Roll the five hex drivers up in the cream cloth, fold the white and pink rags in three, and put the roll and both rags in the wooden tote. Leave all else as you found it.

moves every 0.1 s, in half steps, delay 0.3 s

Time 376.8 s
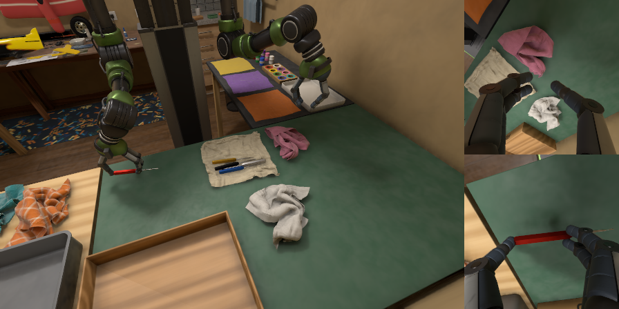C544 R400637370500600500599500515076t500450645i512546646m488541647e387568454 L559594403500600500585500448028t500523645i512478646m488478647e497568478

R534494493491542495500
R532494492484542492500
R532494494480542491500
R532492494479540488500
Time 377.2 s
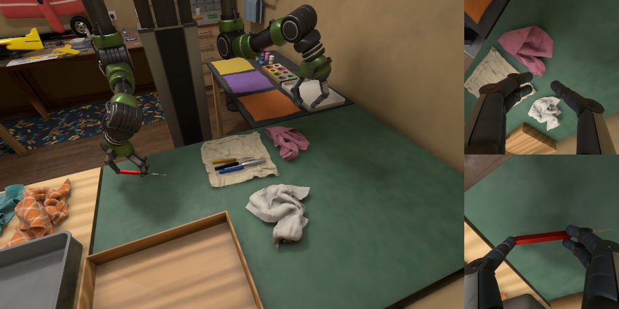C544 R406636368500600498600500491076t500450645i512546646m488541647e390568447 L559594403500600500585500448028t500523645i512478646m488478647e497568478

R534494495479540486500
R534494495480540485500
R535496495481540483500
R537496498482540479500
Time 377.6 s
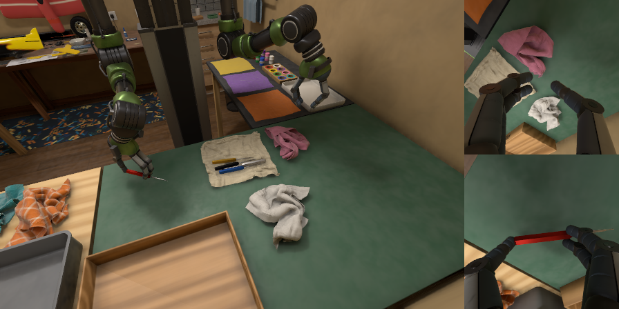C544 R411635367503599487595493468076t500450645i512546646m488541647e390568446 L559594403500600500585500448028t500523645i512478646m488478647e497568478

R540498501483538477500
R542498502488538479500
R542498502493538478500
R542500502498538480500
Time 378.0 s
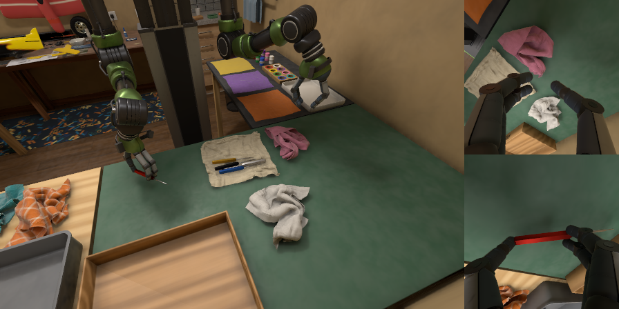C544 R418634365509596475584479449076t500450645i512546646m488541647e389568447 L559594403500600500585500448028t500523645i512478646m488478647e497568478

R543500504501538479500
R544500503503538480500
R544498503503538480500
R544498503505538480500
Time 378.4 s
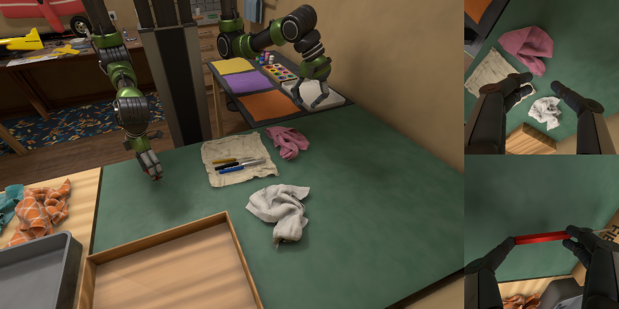C544 R425634365514594468568468434076t500450645i512546646m488541647e389568448 L559594403500600500585500448028t500523645i512478646m488478647e497568478

R543498504507536481500
R543500504509536480500
R544500503511536481500
R544498501512538483500
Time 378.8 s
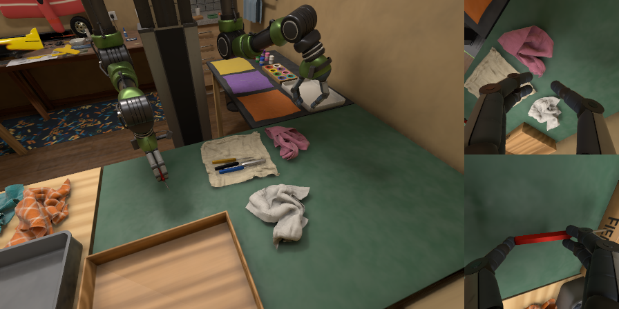C544 R432634366517593467548463420076t500450645i512546646m488541647e390568446 L559594403500600500585500448028t500523645i512478646m488478647e497568478

R544498501515538486500
R544498503518538490500
R544498503522538493500
R545498505525538496500
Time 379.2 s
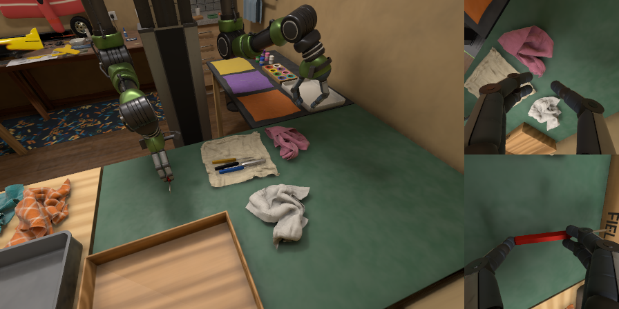C544 R440634366519593469526464410076t500450645i512546646m488541647e392568443 L559594403500600500585500448028t500523645i512478646m488478647e497568478

R549498506526538498500
R552498510527538503500
R555498513526538505500
R558498516525538507500
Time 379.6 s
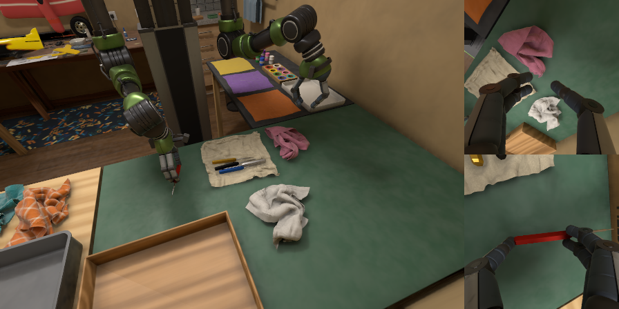C544 R447634366516596476504475403076t500450645i512546646m488541647e395568438 L559594403500600500585500448028t500523645i512478646m488478647e497568478

R559498520525540509500
R560498523524540510500
R561498526522540510500
R563496526518542508500
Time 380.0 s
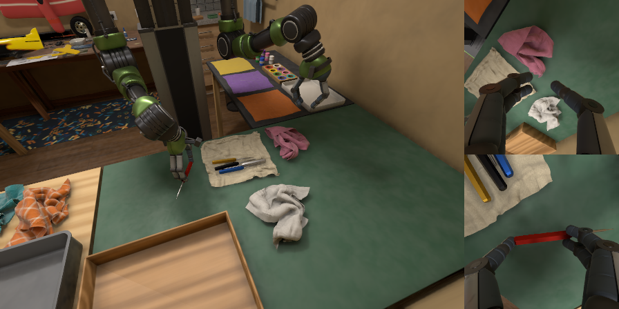C544 R456634368509599488483489402076t500450645i512546646m488541647e400566430 L559594403500600500585500448028t500523645i512478646m488478647e497568478

R564498529513542507500
R566498529507544505500
R566498529504544501500
R564498529500544500500
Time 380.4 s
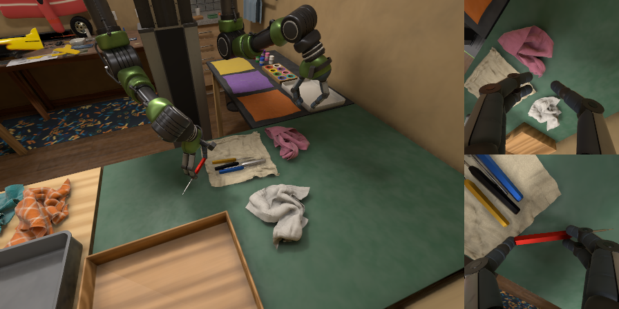C544 R466634372502600498461499408076t500450645i512546646m488541647e406564425 L559594403500600500585500448028t500523645i512478646m488478647e497568478

R564498529501544498500
R565498527499544497500
R567498528501544498500
R567498528500542500500
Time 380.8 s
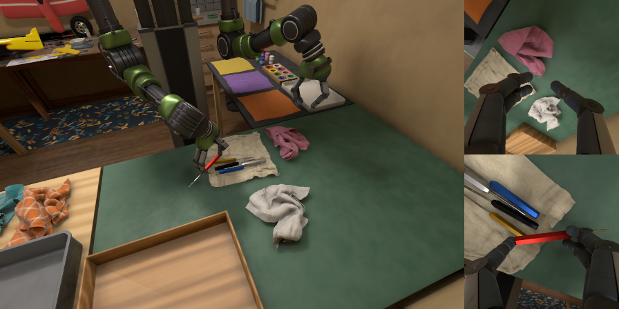C544 R477634377499600500439500421076t500450645i512546646m488541647e409564425 L559594403500600500585500448028t500523645i512478646m488478647e497568478

R568500530500542500500
R568500530498540499500
R568500530499538497500
R568500530499538497500
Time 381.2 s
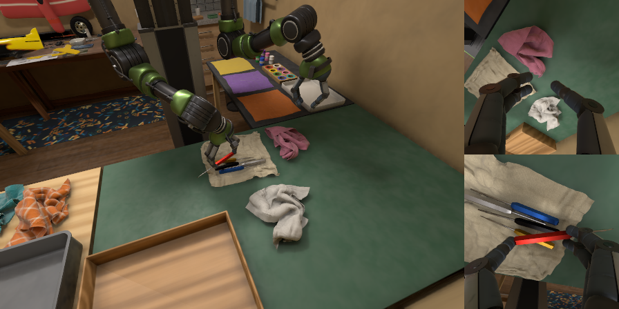C544 R489634381499600501421500438076t500450645i512546646m488541647e411564427 L559594403500600500585500448028t500523645i512478646m488478647e497568478

R569500528499538497500
R569500528501538498500
R565502527500536500500
R555504524500530500500
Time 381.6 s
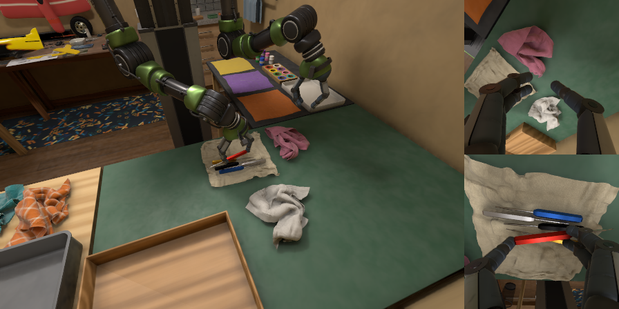C544 R500635386500600500410500457076t500450645i512546646m488541647e415563428 L559594403500600500585500448028t500523645i512478646m488478647e497568478

R542508519498524499500
R525512513
R510514508
R501514503501502498500
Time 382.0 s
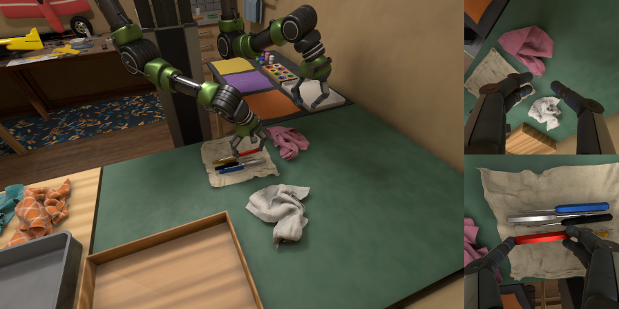C544 R511635390499600500403499476076t500450645i512546646m488541647e420561428 L559594403500600500585500448028t500523645i512478646m488478647e497568478

R497512501
R497508501
R497504501
hold
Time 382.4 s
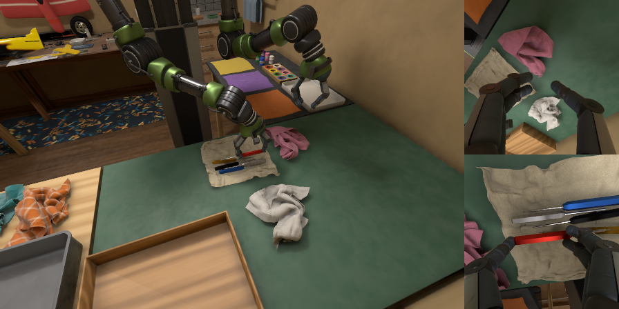C544 R513638391500600500402500480076t500450645i512546646m488541647e423560428 L559594403500600500585500448028t500523645i512478646m488478647e497568478

hold
hold
hold
R496498501
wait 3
R498500499
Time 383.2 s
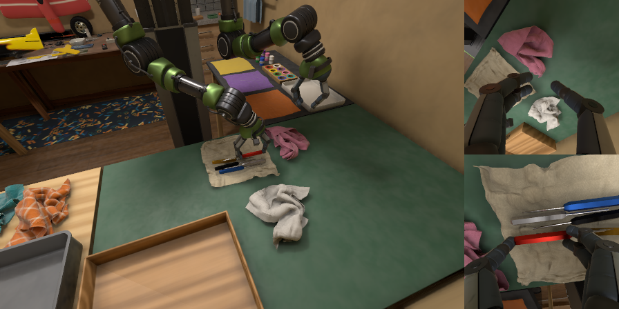C544 R513639391500600500402500480076t500450645i512546646m488541647e423560428 L559594403500600500585500448028t500523645i512478646m488478647e497568478

R498502499
R499504497
R499506497
R499506497
R498506499
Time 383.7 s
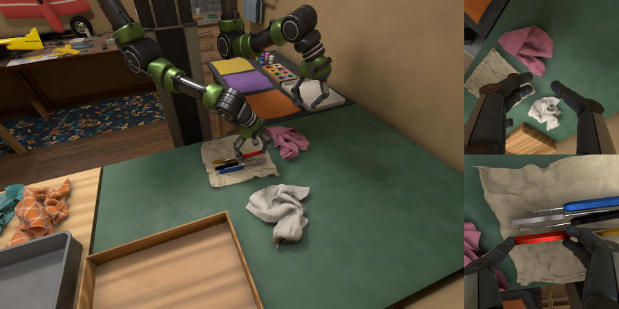C544 R513639391500600500402500480076t500450645i512546646m488541647e423560428 L559594403500600500585500448028t500523645i512478646m488478647e497568478

hold
hold
hold
hold
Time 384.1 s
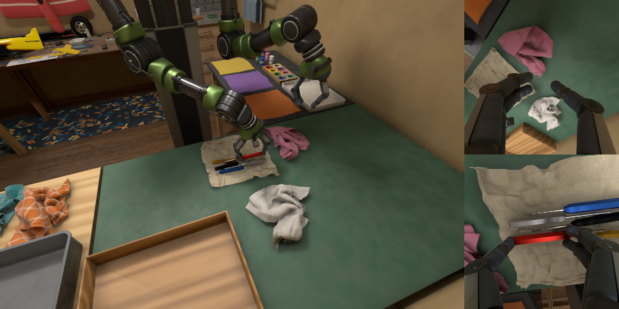C544 R513640390500600500402500480076t500450645i512546646m488541647e423560428 L559594403500600500585500448028t500523645i512478646m488478647e497568478

Rt500507501i500495501m500497500
Rt500500501i500503501m500506501
Rt500494500i500508500m500513500
Rt500493500i500508500m500513500
Ri500507500m500511499
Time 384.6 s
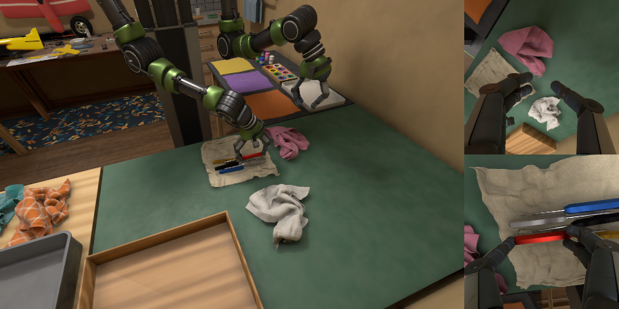C544 R513641390500600500402500480077t500450646i512547647m488542647e424560428 L559594403500600500585500448028t500523645i512478646m488478647e497568478

Ri500503500m500504499
hold
Rm500499500
hold
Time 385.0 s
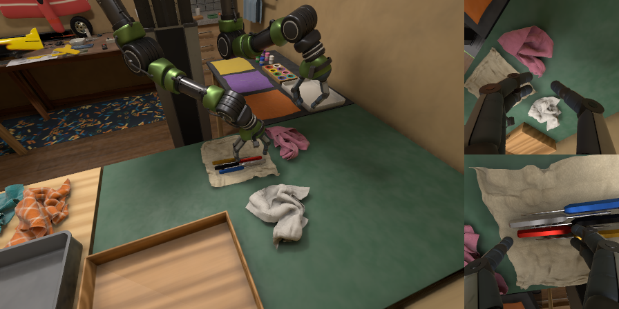C544 R513641390500600500402500480094t500444646i512555647m488555647e424560428 L559594403500600500585500448028t500523645i512478646m488478647e497568478

hold
R497486501t500507500i500493500m500492500 L498500499t500498500i500501500m500502500
R496472501500498500500t500511500i500489500m500488500 L497502497t500490497i500507498m500508498
R487460493500488500500t500511500i500489500m500489500 L498504495t500498500i500502500m500502500
R475458487500474500500t500511500i500489500m500488500 L496506492t500490497i500508498m500508498
R457466477500454500500t500511500i500489500m500488500 L497508490t500503502i500500501m500498501
R445476470500436500500t500512500i500489500m500488500 L498508489498502499500i500499501
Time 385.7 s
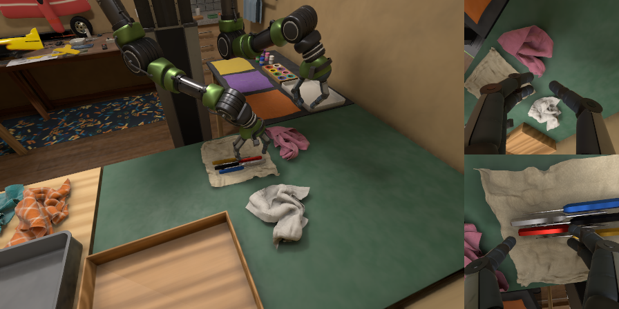C544 R513638390500600500402500479079t500451646i512548647m488547647e423560428 L559594403500600500585500448020t500518644i512481646m488482646e497568478

R437484463500426500500t500512500i500488500m500488500 L498510489t500505502
R434490460500422500500t500512500i500488500m500488500 L498510489
R432490459500422500500t500513500i500487500m500488500 L497508490500502500500
R431492461500420500500t500503499i500498499m500498499 L497508490
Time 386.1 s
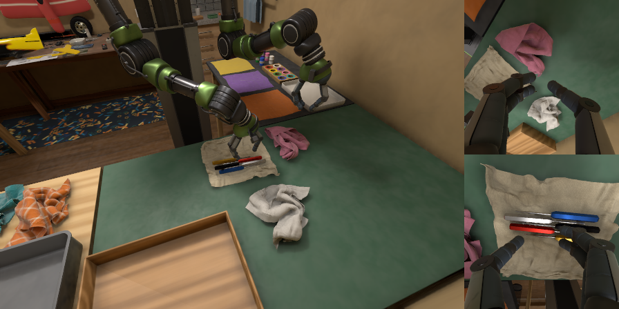C544 R506633386500600500411500454053t500465646i512535647m488534647e420561427 L559596401500600500585500447020t500519645i512482646m488482646e498568477

R434492464494420494500t500506498i500495499m500495499 L497508490
R440492466488420487500t500501500i500498500m500499500 L498510489
R444496472480420485500t500505499i500495499m500496499 L498508489501502498500
R448496473474422483500t500507499i500494499m500495499 L498508489
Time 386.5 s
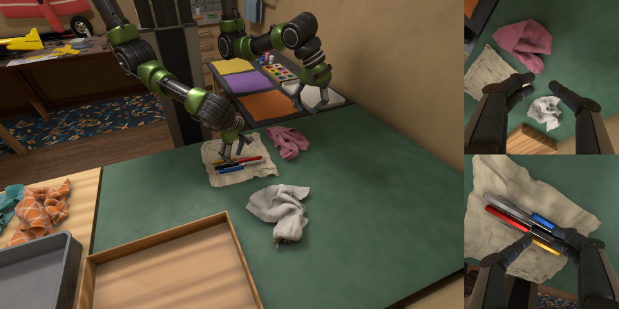C544 R495632380500600499440500420032t500475646i512525647m488524646e420560422 L559597399500600500584500447022t500520646i512481646m488481647e498568477

R451500477471422486500t500499500i500499500m500500501 L497508490
R453500477469422487500t500502500i500498500m500498500 L497508490
R455500478465422492500t500498501i500499501m500500501 L494510487498502499500
R455498478464424494500t500503500i500499500m500498500 L492514487498504499500
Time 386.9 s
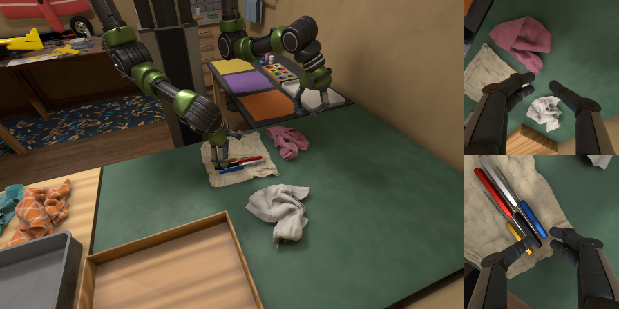C544 R487631374512599491480493402021t500481644i512520646m488519646e416561422 L559599397500600500584500446022t500520646i512481646m488481647e499568476

R455498478464424500500t500506499i500496499m500496499 L486518485500506500500
R457498477466426507500t500499500i500500501m500499500 L484522486500506500500
R461500478466424512500i500501501m500501501 L481522483500506500500
R468500482467424516500t500496501m500502501 L481524483500506500500
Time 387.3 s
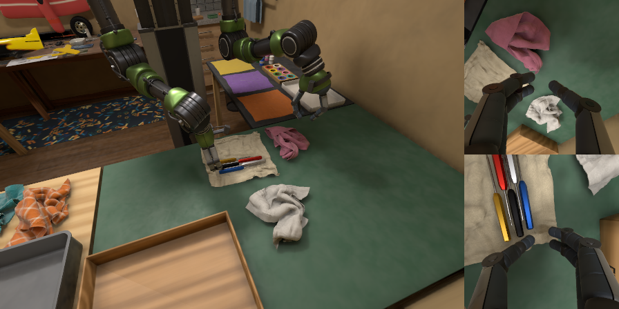C544 R480631370524595479522474406020t500481645i512519646m488519646e411563426 L559601395500600500583500445022t500520646i512481646m488481647e499568475

R475500487468424519500m500501500 L480524485500508500500
R482498490471424522500 L480524485500508500500
R488498492479422529500 L480524485498508499500
R491498490487420536500 L481522483498508499500
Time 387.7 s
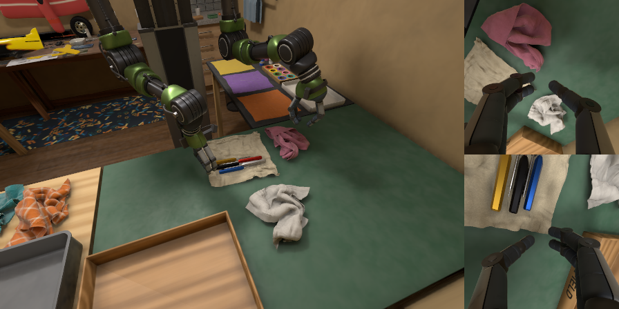C544 R474631366529592473560461431022t500480645i512519647m488519647e407565429 L556605392500600500581500442022t500520646i512481646m488481647e499568475

R493498489495420539500 L481524483
R491498490499420540500 L481524483499506502500
R491498490503418539500 L481524483500506500500
R491498490506418536500 L481522483500508500500
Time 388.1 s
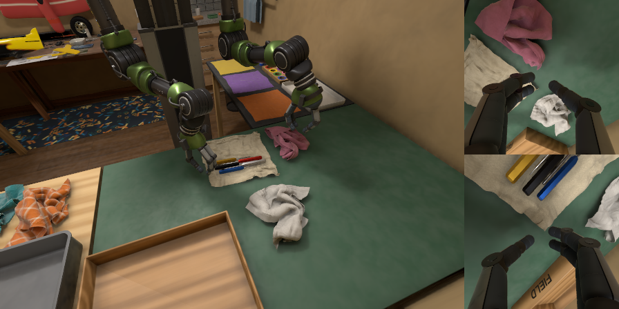C544 R472631364526593475589467469022t500480645i512519647m488519646e408565430 L553609389501600500579499438022t500520646i512481646m488481647e498568475

R494496492510418533500 L480522485500508500500
R498498493513420530500 L480522485500508500500
R506498496514422528500 L480524485500508500500
R510498497515424524500 L481524483
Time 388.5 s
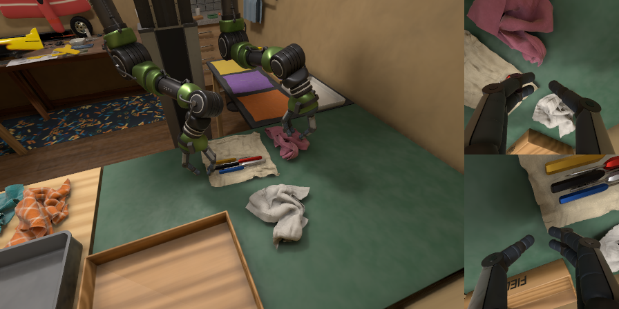C544 R470631362514598486598488513022t500480645i512519647m488519646e413563428 L550613386500600500576500435022t500520646i512481646m488481647e498568474

R511498498511426517500 L481524483498506499500
R511498498507426511500 L481524483500508500500
R511500500502426505500 L480522485500508500500
R510498501500426500500 L480522485500508500500
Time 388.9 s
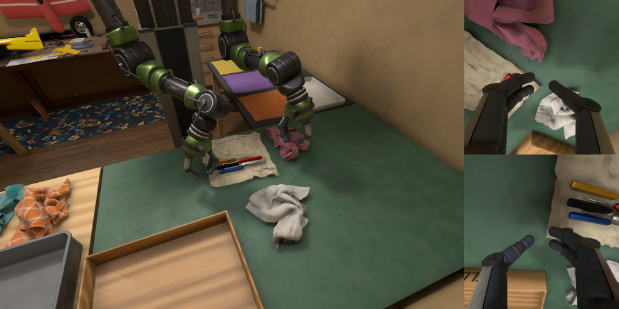C544 R471631362502600498584499554022t500480645i512519647m488519646e417562425 L547618383500600500574500432022t500520646i512481646m488481647e498568473

R511498500499428497500 L480522485498506499500
R511498500499428497500 L481524483498508499500
R513502498498424499500 L479526482500508500500
R516504501500420500500 L477526481500508500500
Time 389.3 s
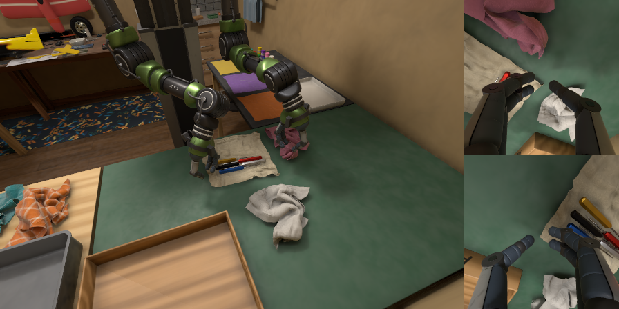C544 R473631361499600501555500584022t500480645i512519647m488519646e416563427 L544622380500600500570500429022t500520646i512481646m488481647e498568472

R519508500500416500500 L474530484500508500500
R521512501501414498500 L471532486500508500500
R518518502499424497500 L471532486500508500500
R515522501499440497500 L471532486500508500500
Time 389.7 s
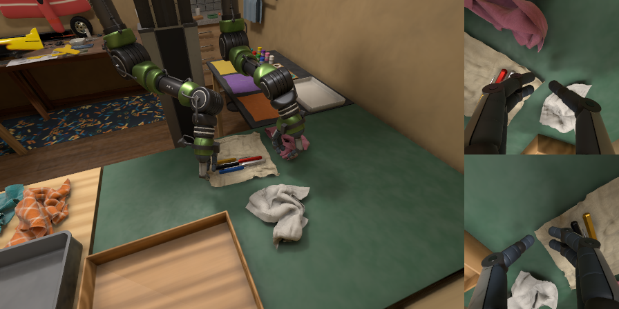C544 R476632361499600501514500599022t500480645i512519647m488519646e411564431 L541626377500600500567500426022t500520646i512481646m488481647e499567471

R508524501498464499500 L475528487
R502522501498482499500 L481522489497504501500
R499514502 L487512493
hold
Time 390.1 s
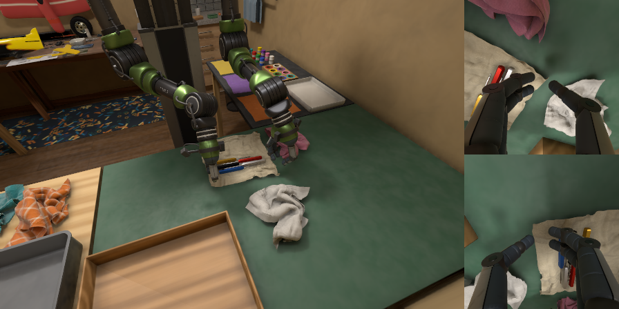C544 R479635361500600500473500596022t500480645i512519647m488519646e408565432 L536632374500600500564500423022t500520646i512481646m488481647e498567470

L496500501500502500500
hold
hold
hold
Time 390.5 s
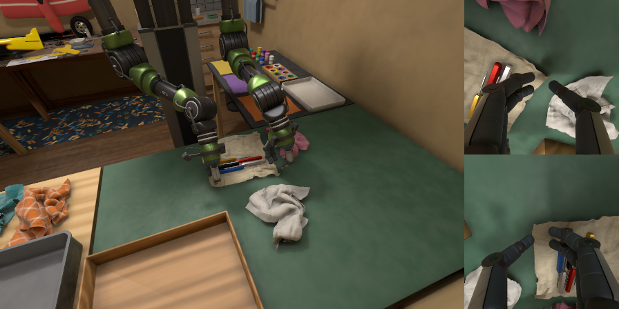C544 R479637361500600500468500595022t500480645i512519647m488519646e408565432 L534634373500600499563500422022t500520646i512481646m488481647e498567469

R499504502 L497506501
R500510500 L496514501
R500516500 L489526500
R500522500 L487532500
R500524500 L485536501
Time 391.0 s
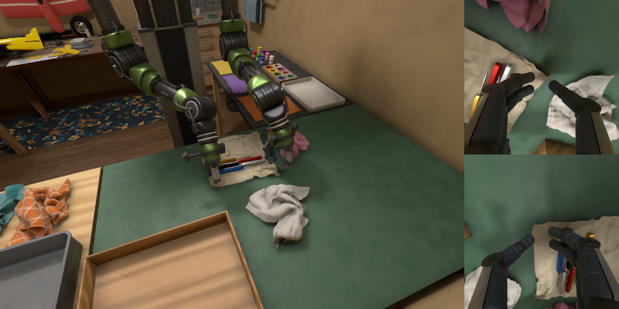C544 R479638361500600500468500595022t500480645i512519647m488519646e408565432 L534634373500600500562500422022t500520646i512481646m488481647e498567469

R499524502 L489534500
R500520500 L491530501
R499518502 L496524501
R499514502 L497518503
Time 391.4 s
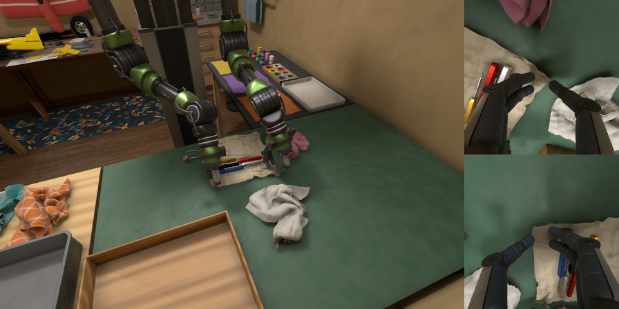C544 R479641361500600500469500595022t500480645i512519647m488519646e409565431 L533639373500600500562500422022t500520646i512481646m488481647e498567468

R499512502 L499512502
hold
L499502502
hold
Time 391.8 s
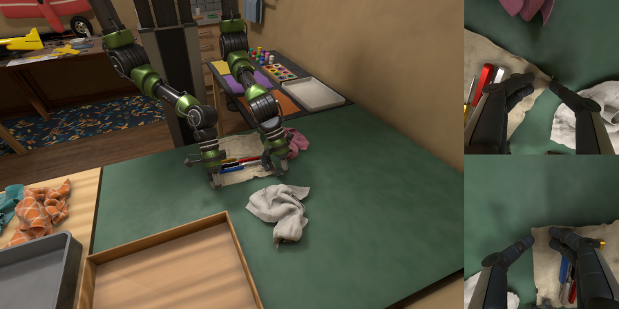C544 R479644361500600500469500595022t500480645i512519647m488519646e410565431 L532644372500600500562500422022t500520646i512481646m488481647e498567467

hold
hold
Rt500505500i500495500m500495500 Lt500495500i500505500m500505500
hold
Rt500505500i500495500 Lt500495500m500505500
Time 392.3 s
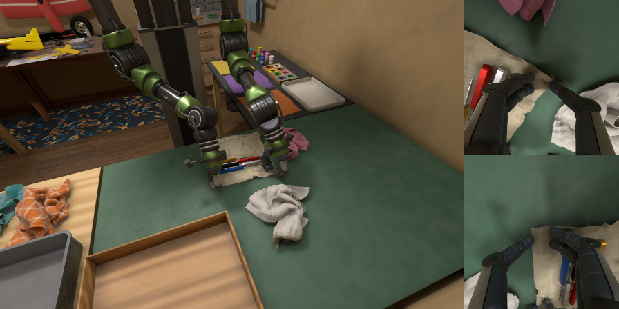C544 R480645361500600500468500595022t500480645i512519647m488519646e410565430 L532645373500600500562500422022t500520646i512481646m488481647e498567467

Rt500505500i500495500m500495500 Lt500495500i500505500m500505500
Rt500505500i500495500m500495500 Lt500495500i500505500m500505500
Rt500505500m500495500 Lt500494500i500505500m500505500
Rt500505500i500495500m500495500 Lt500494500i500506500m500505500
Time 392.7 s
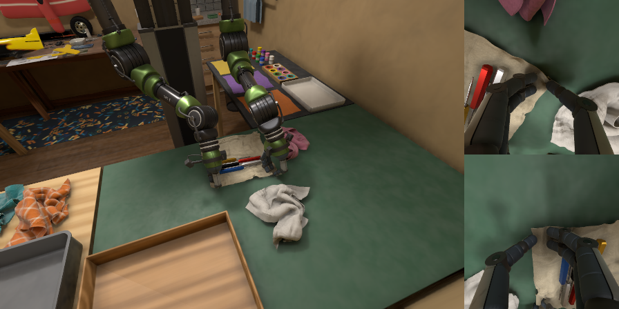C544 R480645361500600500468500595013t500485645i512516646m488515646e410565430 L532645373500600500562500422013t500515646i512485647m488486647e498567467

Rt500505500i500496500m500495500 Lt500494500i500506500m500505500
Rt500505500i500496500m500495500 Lt500494500i500506500m500506500
Rt500505500i500495500m500495500 Lt500494500i500506500m500506500
Rt500505500m500495500 Lt500495499i500507499m500506499
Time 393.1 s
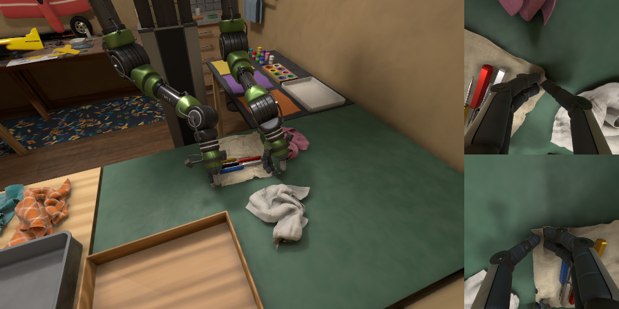C544 R480645361500600500468500595003t500490646i512511646m488510647e410565430 L532645373500600500562500422001t500509646i512490647m488491647e498567467

Rt500506500i500495500m500494500 Lt500497499i500504499m500503499
Ri500495500m500499499 Lt500493496i500507497m500506497
Rt500503499i500494500 Lt500489495i500509496m500508496
Rt500505498i500497499m500495498 Lm500509496
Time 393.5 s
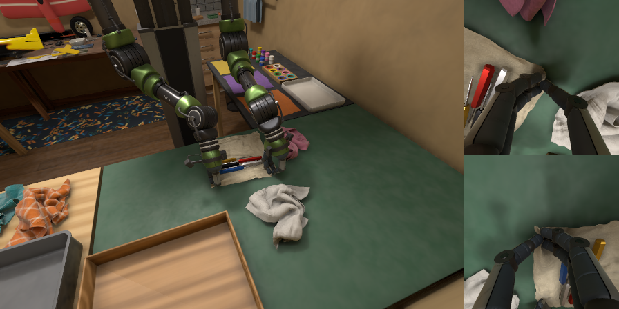C544 R480645361500600500468500595000t500494646i512507647m488507647e410565430 L532644373500600500562500422000t500506647i512493648m488494648e498567467

Rt500508496i500494497m500492497 L500502500i500509496
Rt500511495i500492496m500490497
hold
hold
hold
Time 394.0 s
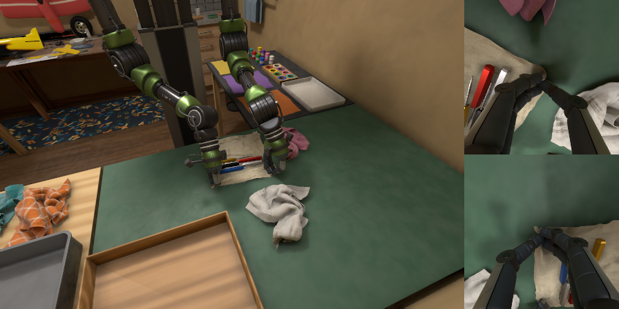C544 R480644361500600499468501595000t500495647i512506648m488507647e410565430 L532645373500600500562500422000t500505646i512493648m488495647e498567467

Rt500517491i500487494m500486494 Lt500484492i500514494m500513494
Rt500525484i500481489m500479489 Lt500475485i500521489m500520490
Rt500529481i500478487m500476487 Lt500472481i500524487m500523487
Ri500478488 Lt500473482
hold
Rt500527482
hold
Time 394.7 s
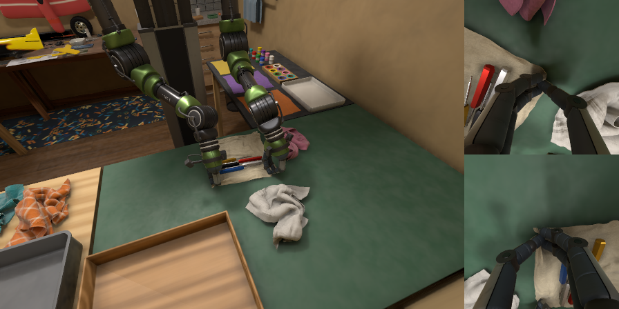C544 R480645361500600500468500595000t500497646i512505647m488506647e410565430 L532645373500600500562500422000t500503645i512494647m488495647e498567467

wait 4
R495500502 L499494502
R497494503 L499488504
R496486505 L500478506
R495478507 L499468510
R493470513498500499500 L496462518498498499500
R491468520496500499500 L494458523494498498500
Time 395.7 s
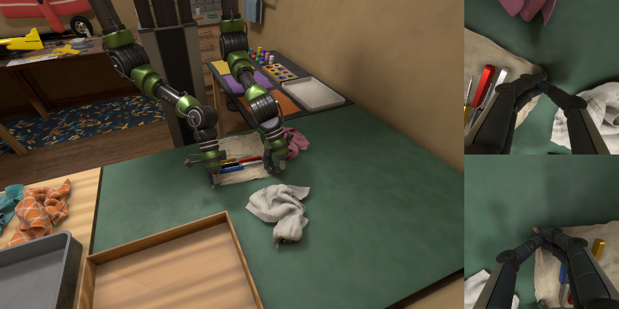C544 R480644361500600500468500595000t500497646i512505647m488505647e410565431 L532644373500600500562500422000t500503645i512494647m488495647e498567467

R488466528492500497500 L493456532491500497500
R487466531489500496500 L492456540489500496500
R485472537487500495500 L490462545489500496500
R484478539487500495500 L487472549489500496500
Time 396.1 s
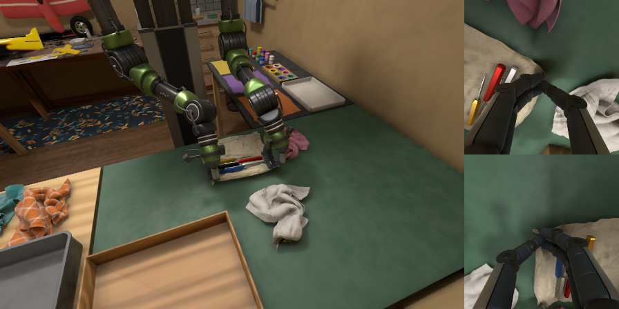C544 R479640363500600499468501595000t500497645i512505647m488505647e407566433 L531638375501600498563498422000t500503645i512494647m488495647e497568471

R484488541489500496500 L487486550489500496500
R484496541491500497500 L487496550491500497500
R485502537492500497500 L489502545492500497500
R488502528 L489504537494500498500
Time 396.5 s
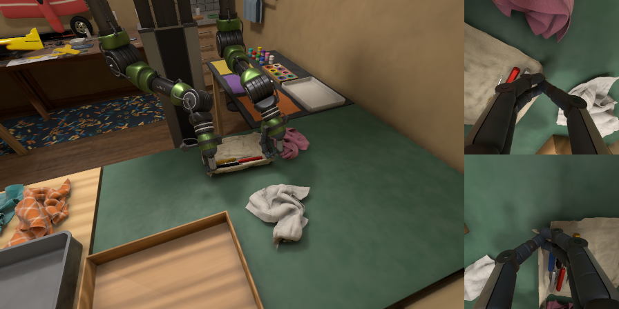C544 R477635369503600491469509595000t500497645i512505647m488505647e401567439 L530632382503600492563492422000t500502645i512494647m488495647e494568482

R492502518
hold
L499500504
hold
